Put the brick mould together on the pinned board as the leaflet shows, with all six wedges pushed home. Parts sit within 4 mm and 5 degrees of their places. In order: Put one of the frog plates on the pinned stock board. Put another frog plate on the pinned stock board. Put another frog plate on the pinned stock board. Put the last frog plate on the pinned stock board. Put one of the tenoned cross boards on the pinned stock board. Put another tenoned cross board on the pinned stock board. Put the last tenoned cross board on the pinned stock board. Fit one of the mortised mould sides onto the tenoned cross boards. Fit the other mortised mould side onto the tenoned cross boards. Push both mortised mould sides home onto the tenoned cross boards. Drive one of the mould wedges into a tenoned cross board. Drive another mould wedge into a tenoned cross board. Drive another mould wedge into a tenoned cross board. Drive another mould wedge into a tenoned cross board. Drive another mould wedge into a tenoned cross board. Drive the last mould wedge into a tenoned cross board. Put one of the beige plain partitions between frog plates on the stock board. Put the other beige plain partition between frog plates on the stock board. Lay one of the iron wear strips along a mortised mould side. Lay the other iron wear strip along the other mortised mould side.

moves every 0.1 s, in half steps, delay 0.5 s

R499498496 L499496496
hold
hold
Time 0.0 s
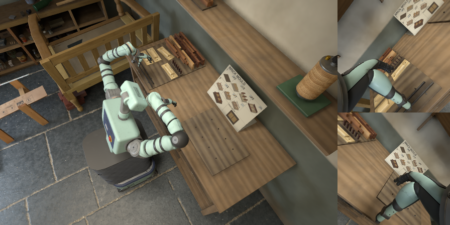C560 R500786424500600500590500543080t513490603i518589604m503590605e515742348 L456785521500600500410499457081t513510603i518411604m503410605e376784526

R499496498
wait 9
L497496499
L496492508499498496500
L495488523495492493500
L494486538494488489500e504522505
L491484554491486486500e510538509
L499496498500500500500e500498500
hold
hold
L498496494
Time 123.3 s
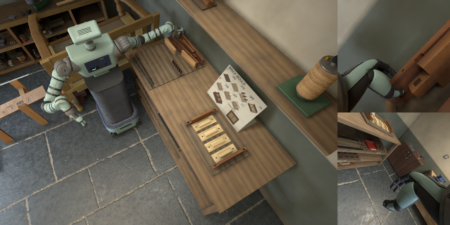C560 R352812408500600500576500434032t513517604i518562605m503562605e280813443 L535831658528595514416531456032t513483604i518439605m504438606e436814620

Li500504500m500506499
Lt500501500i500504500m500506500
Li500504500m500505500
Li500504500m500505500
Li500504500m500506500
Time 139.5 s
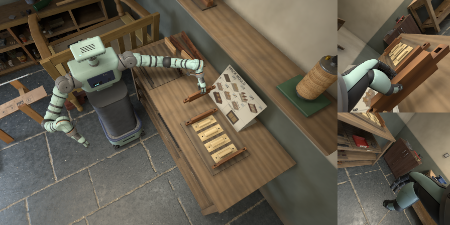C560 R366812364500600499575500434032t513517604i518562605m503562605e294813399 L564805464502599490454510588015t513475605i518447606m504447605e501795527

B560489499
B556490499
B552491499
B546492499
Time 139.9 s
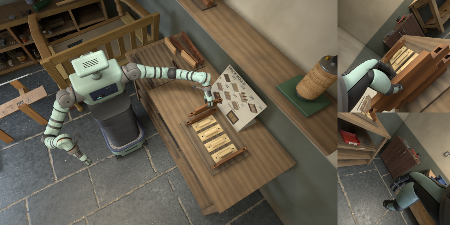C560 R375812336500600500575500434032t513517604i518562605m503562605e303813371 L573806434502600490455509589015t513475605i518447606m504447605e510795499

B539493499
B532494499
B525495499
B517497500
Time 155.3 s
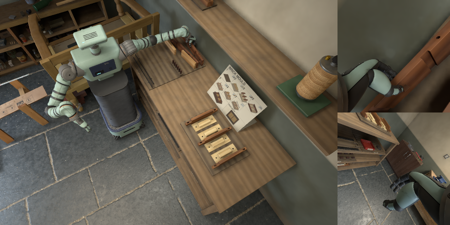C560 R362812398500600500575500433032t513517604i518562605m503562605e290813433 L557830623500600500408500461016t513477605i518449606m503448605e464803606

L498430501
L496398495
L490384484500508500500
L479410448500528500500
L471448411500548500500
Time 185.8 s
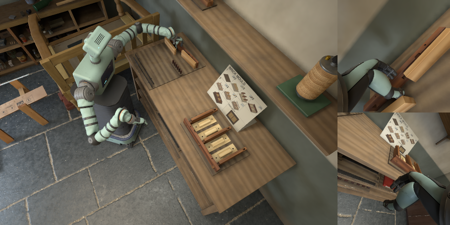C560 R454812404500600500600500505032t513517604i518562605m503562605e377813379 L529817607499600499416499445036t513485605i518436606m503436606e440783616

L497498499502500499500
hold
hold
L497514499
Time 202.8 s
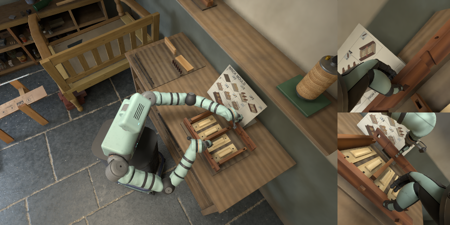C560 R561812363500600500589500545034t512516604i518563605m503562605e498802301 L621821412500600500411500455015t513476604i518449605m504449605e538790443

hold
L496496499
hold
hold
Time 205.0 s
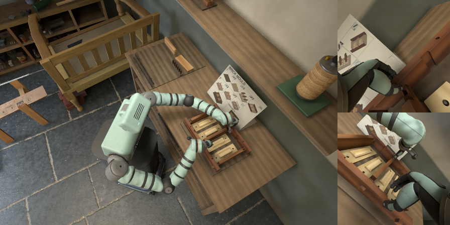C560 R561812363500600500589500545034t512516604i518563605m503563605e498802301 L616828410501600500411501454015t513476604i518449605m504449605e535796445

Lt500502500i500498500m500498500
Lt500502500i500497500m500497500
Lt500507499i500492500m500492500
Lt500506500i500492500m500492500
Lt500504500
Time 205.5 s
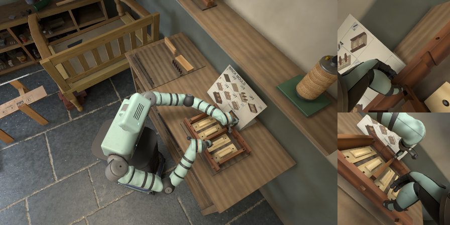C560 R561812363500600500589500545034t512516604i518563605m503563605e498802301 L616828410501600499411501454019t513478605i518447605m504447605e535795445

hold
hold
hold
hold
hold
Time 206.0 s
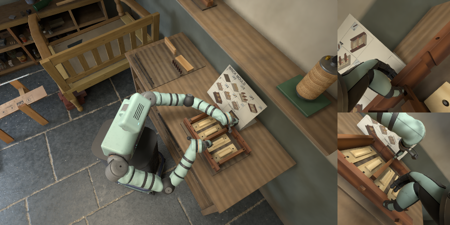C560 R561812363500600500589500545034t512516604i518563605m503563605e498802302 L616828410501600499411501454032t513484604i518439605m504439605e535796445

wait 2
R496506514e503494503 L499496490
R499524539500498500500e510486509 L505496477501500502500
R500542542e509486507 L508496469
R499558528e499504504 L510496467
R498560511 L506502470
R496552501 L503516478500500500500
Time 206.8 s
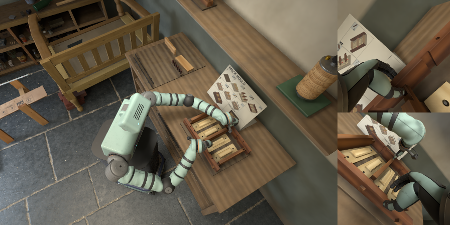C560 R561813365500600500589500545034t512516604i518563605m503563605e498801302 L616828409501600499411501454034t513484605i518438605m504438605e536795444

R496544499 L499524490
R497540499 L497526497500500500500
R497528499 L498520501
hold
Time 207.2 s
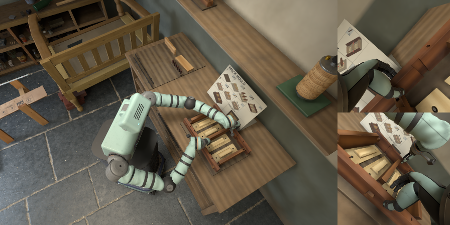C560 R561825371500600500589500546034t512516604i518563605m503563605e498802303 L619829402500600500411500454034t513484605i518438605m504438605e537794436

L496498499
R497496499
hold
R501496502 L490496497
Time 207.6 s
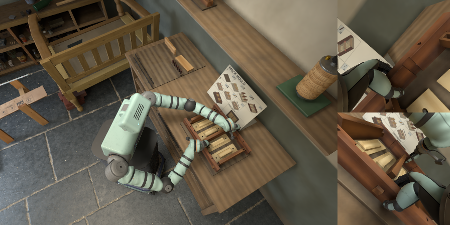C560 R561834371500600500589500546034t512516604i518563605m503563605e496806303 L620835401499600500411499454034t513484605i518438605m504438605e537795434

R508498506 L482496491
R515498507 L475494490
R515496507 L474494488
R513496506 L473496488e498504505
R510496505t501504500 L472496487m499503500
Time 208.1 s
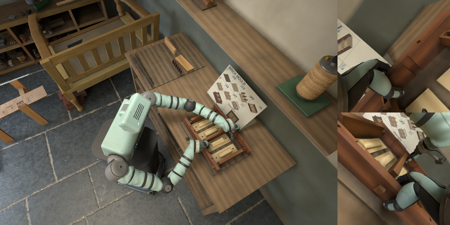C560 R561835371500600500589500546034t512516604i518563605m503563605e496806304 L619835401499600500411499454034t513484605i518438605m504438605e537796435

R508496506t500506500 L474496488i500503500
R506496504t500507500 L479496488500500500500i500505500m499505499
R505496502t501508500 L481496490
R503496501t501510499 L482496491i499506500m500506499
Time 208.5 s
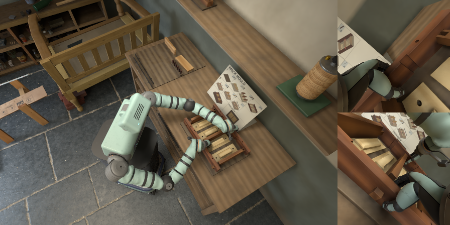C560 R565835373500600500589500546038t512512605i518563605m503563605e498805307 L615835399500600500411500454037t513484605i518435605m504435606e536798437

R501496502t501511499 L487496492i499507500m500507499
Rt501512499 Li499507499m500507498
R497496499500500500500t501512499
R495496498 L493496498i500505499m501505498
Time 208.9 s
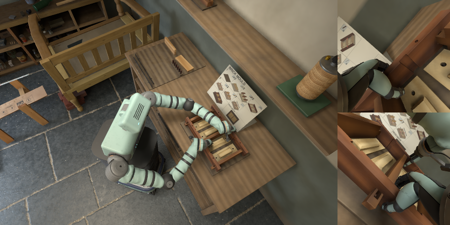C560 R567835374500600500589500546039t512511605i518563605m503563605e498804308 L611835397500600500411500454038t513484605i518434606m503434606e535799438

R490496495t500511498 L500496500
R481496490 L513496506i500505499
R481496490t500509498 L513494508
R488496496 L506494504i500499500m500499501
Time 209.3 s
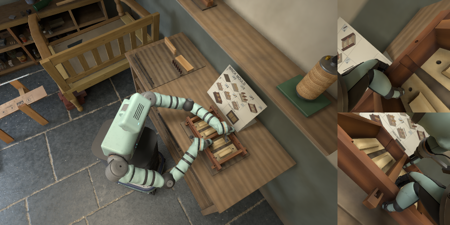C560 R568835375500600500589500546037t513513605i518563605m503563605e498803309 L610835396500600500411500454035t513484605i517437606m503437605e535800438

Rt500495501 Li500496500m500496501
Rt500492501
hold
hold
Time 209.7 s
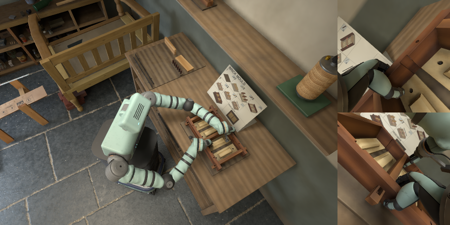C560 R565835373500600500589500546028t513522604i518563605m503563605e497805306 L612835397500600500411500454031t513484605i517441605m504441604e535799437

hold
hold
hold
R499498498 L499496498
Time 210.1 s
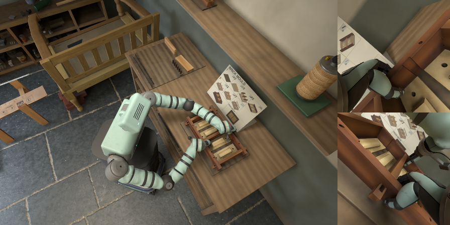C560 R565835373500600500589500546031t513519604i518563605m503563605e497805306 L612835398500600500411500454033t513484605i517438605m504438605e535799437

hold
hold
L496496501
hold
R497490499t500501501i500498500m500499500 L496492499t500498500i500501501m500501501
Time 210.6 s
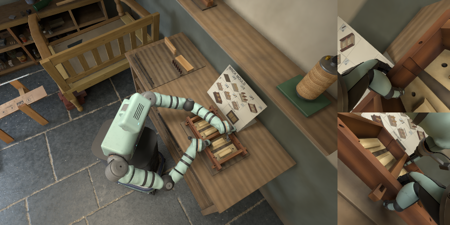C560 R565835373500600500589500546033t513517604i518563605m503563605e497805306 L612835398500600500411500454034t513484605i517438605m504438605e535798437

R497462499t500505500i500496500m500498500 L497472499t500494499i500502500m500501500
R496432495t500501500i500498500m500499500 L497448497t500498500i500501500
R490418478500504500500e517454475 L493428492500502500500
R482420455500510500500i500501500 L488420485500504500500t500502500
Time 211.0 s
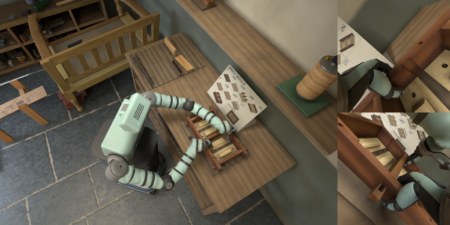C560 R565835373500600500589500546033t513517604i518563605m503563605e497805306 L613835398500600500411500454034t513484605i517438605m504438605e535798437

R473448425500516500500 L477438459500512500500
R468480403500520500500 L464464434502518499500
R465496394500522500500 L458484424502522499500e503498471
R462500392499524503500 L458492422500524500500
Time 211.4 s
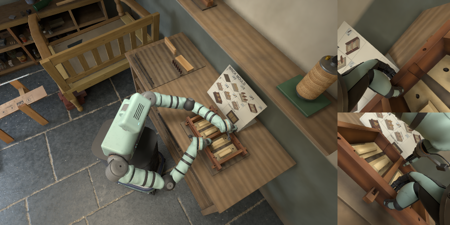C560 R564823371500600500590500545029t513519604i518560605m503561605e500799304 L612826397500600500411500455030t513481604i517439605m504439605e537795437

R462500392499524503500 L458496422500524500500
R463498394500524500500 L458498422500522500500
R465498394500524500500 L458496422500522500500
R464500392499522503500 L458496422500524500500
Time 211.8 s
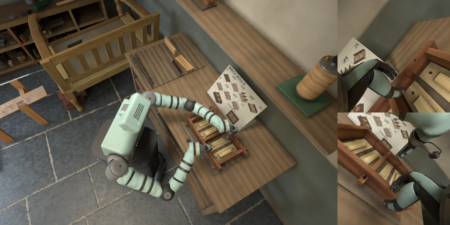C560 R558817352501600500595499532031t513518604i518561605m503561605e495798288 L606817385500600501406500466031t513483604i517439605m504439605e538794433

R465498394499522503500 L458496424500524500500
R463498396498524501500e436498444 L459496425498522501500
R465498402500522500500 L464498434498520501500
R469498413501520502500 L468498446500518500500
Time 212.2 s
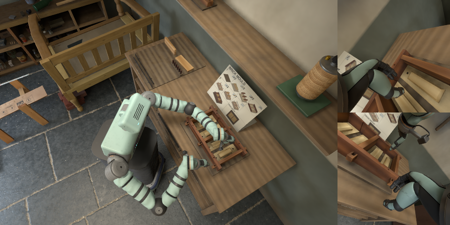C560 R551817329501600500599499514031t513518604i518561605m503561605e484799270 L598817368500600501401501483031t513483604i517439605m504439605e537795425

R476498432499516503500 L475496458500514500500
R483498451498512501500 L483496470500510500500
R491498475 L490498484498506501500
R496498495
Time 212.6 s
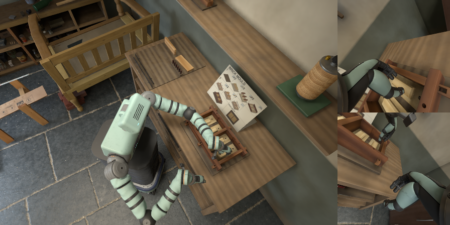C560 R543817306501600500600499497031t513518604i518561605m503561605e469797257 L589817351500600501400500500031t513483604i517439605m504439605e536795416

hold
hold
hold
hold
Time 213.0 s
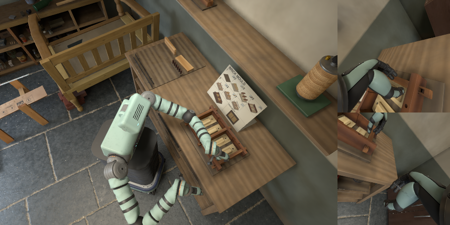C560 R539817294500600500599500488031t513518604i518561605m503561605e461795252 L586817343500600501400500508031t513483604i517439605m504439605e535795412

R499496503
R499496504 L499496504
R500496506 L500496506
hold
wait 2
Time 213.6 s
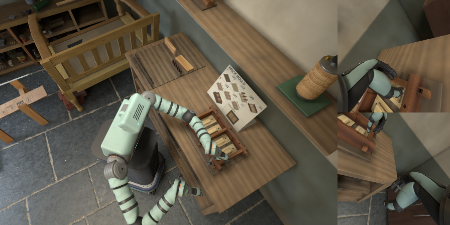C560 R539817294500600500599500488031t513518604i518561605m503561605e461795252 L586817343500600500400500509031t513483604i517439605m504439605e535795412

B498503503
B492510513
B484520526
B477530538
B470538548
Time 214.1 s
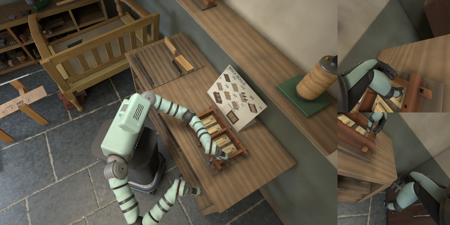C560 R540817295500600500599500488031t513518604i518561605m503561605e461795252 L586817344500600500400500508031t513483604i517439605m504439605e535795412

B464544555
B462547560
B462547561
B463544558
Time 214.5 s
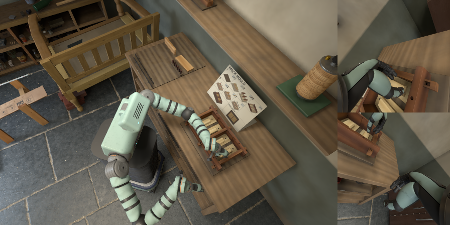C560 R542818307500600501600500494031t513518604i518561605m503561605e467795265 L585818359500600501400500503031t513483604i517439605m504439605e529795431

B466540552
B472534544
B480526533
B488516520
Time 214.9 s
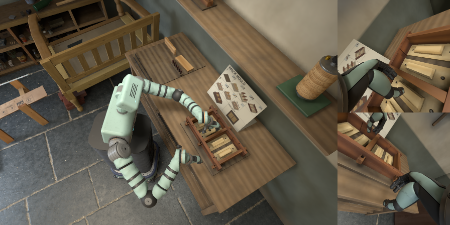C560 R542817353500600500599500511031t513518604i518561605m503561605e476795297 L576817411500600500401500486031t513483604i517439605m504439605e508795471

B496507509
B500509509
B499520519
B497534532
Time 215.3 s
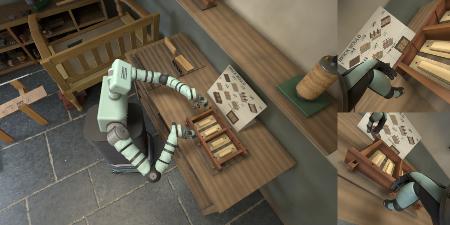C560 R535816390500600500597500526031t513518604i518561605m503561605e479795322 L560817453500600500404500471031t513483604i517439605m504439605e487795499

B495545544
B494554552
L493496505 B493559557
B493560559
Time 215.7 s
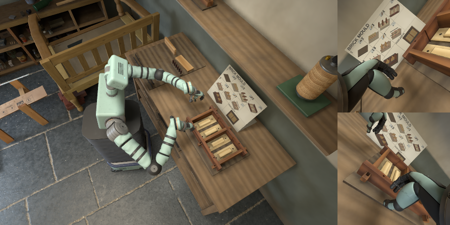C560 R535818398500600501595500530031t513518604i518561605m503561605e482795331 L558817461500600501406500467031t513483604i517439605m504439605e482795508

B493559559
B494554554
B495547547
B496538537
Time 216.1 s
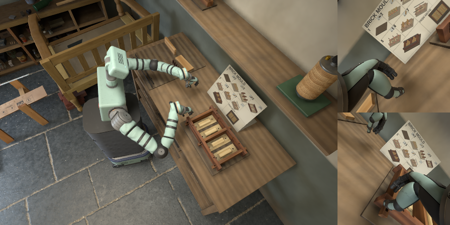C560 R532817441500600500590500543031t513518604i518561605m503561605e490795368 L545817507500600500411500454031t513483604i517439605m504439605e463795542

B497526525
B499512512
hold
hold
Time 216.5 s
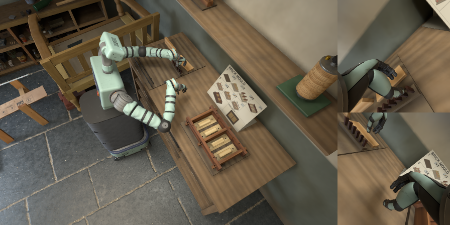C560 R522817487500600500582500558031t513518604i518561605m503561605e493795406 L524817555500600500420500440031t513483604i517439605m504439605e438795574

hold
hold
hold
hold
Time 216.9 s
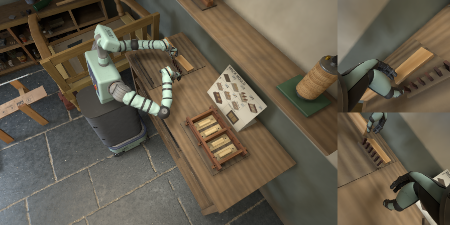C560 R516817505500600500578500563031t513518604i518561605m503561605e492795418 L513817572500600500424500435031t513483604i517439605m504439605e429795583

hold
hold
hold
L500512500
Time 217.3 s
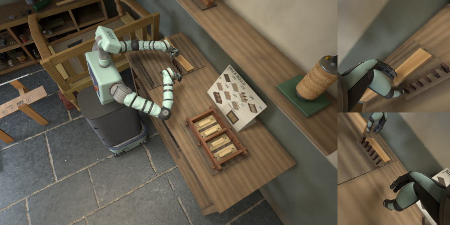C560 R517817504500600500578500563031t513518604i518561605m503561605e493795418 L514817571500600500424500435031t513483604i517439605m504439605e429795583

L502526499
L501528497
L499522498
L497510499
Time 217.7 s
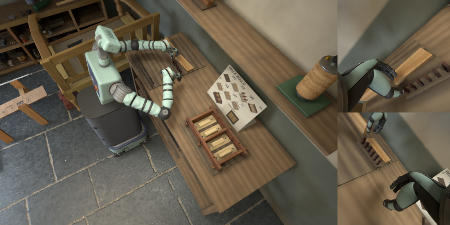C560 R517817504500600500578500563031t513518604i518561605m503561605e493795418 L514817571500600500424500435031t513483604i517439605m504439605e430795583

hold
hold
hold
hold
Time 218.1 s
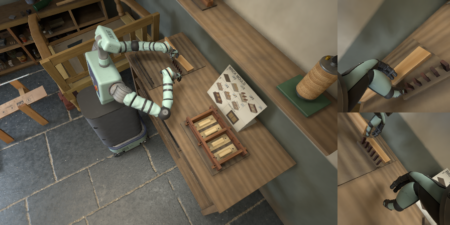C560 R517817504500600500578500563031t513518604i518561605m503561605e493795418 L515823570500600500424500435031t513483604i517439605m504439605e429797582

L497516503500502500500
L497532503
L496534501
L496528501
L496514501
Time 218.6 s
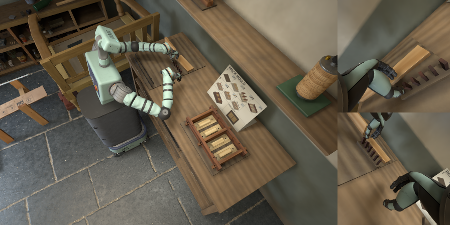C560 R517817504500600500578500563031t513518604i518561605m503561605e493795418 L515824570500600500424500435031t513483604i517439605m504439605e429797582

hold
hold
Lt500498500i500502500m500502500
Lt500495500i500504500m500504500
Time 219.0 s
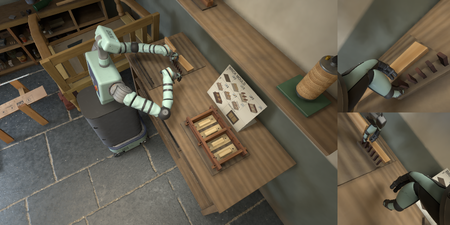C560 R517817504500600500578500563031t513518604i518561605m503561605e493795418 L515831571500600500424500435031t513483604i517439605m504439605e428800582

hold
Lt500496500i500504500m500504500
Lt500496500i500504500m500504500
Li500504500m500504500
Lt500497500i500504500m500504500
Lt500497500i501504500m500504500
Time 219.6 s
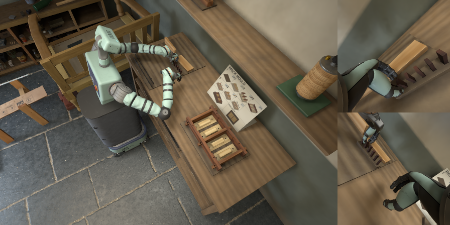C560 R517817504500600500578500563031t513518604i518561605m503561605e493795418 L515832571500600500424500435025t513479604i517442605m504442605e427801582

Lt500497500i501504500m500504500
Lt500496500i500504500m500504500
Lt500501500i500499500m500504500
Li500499500m500504500
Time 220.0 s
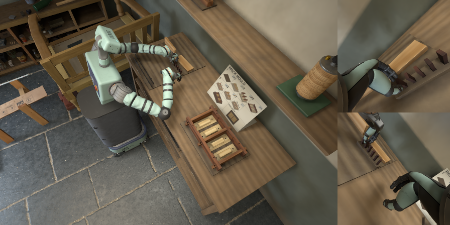C560 R517817504500600500578500563031t513518604i518561605m503561605e493795418 L515832571500600500424500435017t513476604i517446605m504446605e427801582

Lm500504500
Lm500504500
Lm500505500
Lt500498500i500501500m499500500
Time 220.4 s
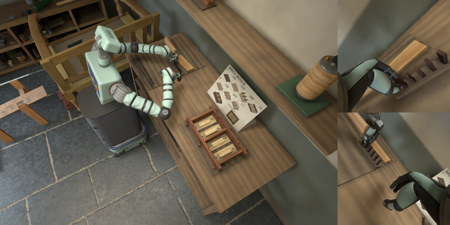C560 R517817504500600500578500563031t513518604i518561605m503561605e493795418 L515832571500600500424500435012t513474605i518449606m504451605e427801582

Lt500493499i499504499m500500499
Lt500495500i500505500m500502500
Lt500499500i500501500m500500501
Lt501496499i500504499m500501500
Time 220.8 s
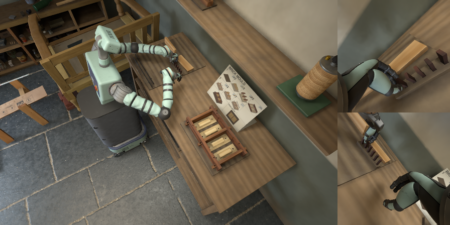C560 R517817504500600500578500563031t513518604i518561605m503561605e493795418 L515832571500600500424500435011t513475604i518448605m504456605e427801582

Lt501494498i499505498m500501499
Lt501492498i499506498m500503499
hold
hold
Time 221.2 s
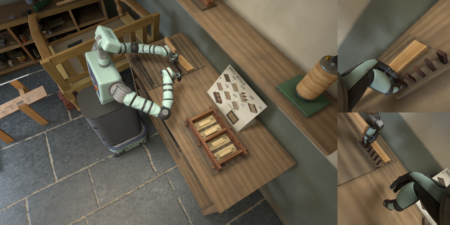C560 R517817504500600500578500563031t513518604i518561605m503561605e493795418 L515832571500600500424500435008t512473605i518449606m504457605e427801582

R499496528500506500500 L497464499
R503496556500512500500 L496428499
R505496575499516498500 L494406502
R505496587499518498500 L487400507500502500500e512456511
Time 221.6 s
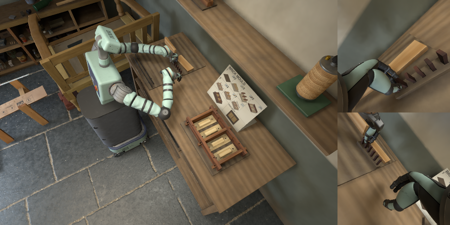C560 R517817504500600500578500563031t513518604i518561605m503561605e493795418 L515832571500600500424500435006t512472604i517449606m504459604e427801582

R505496592500520500500 L457418517500510500500e487476536
R505496594500520500500 L426446530500518500500e457504558
R505496594501520497500 L406470541498522501500
R505494594501520497500 L399484544498524501500
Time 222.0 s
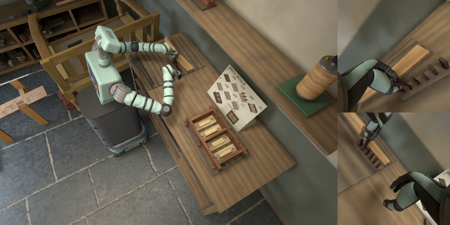C560 R518817514500600500582500557031t513518604i518561605m503561605e496795429 L515819571500600500424500435006t512472604i517449606m504459604e429796582

R505496592501518497500 L399490544501524502500
R505498587501518497500 L401492543501524502500
R507506574502516499500 L406492540499522503500
R505516556502512499500 L415492534499520503500
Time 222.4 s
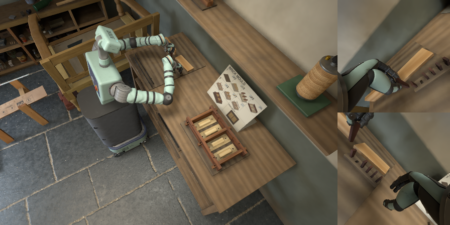C560 R520817534500600499590501544031t513518604i518561605m503561605e496794452 L501806577501600500417501445005t512472604i517449606m504459604e421795594

R502524531501508497500 L433494526501516502500e438510524
R501528508 L453496517501512502500
R501518496 L475496507
hold
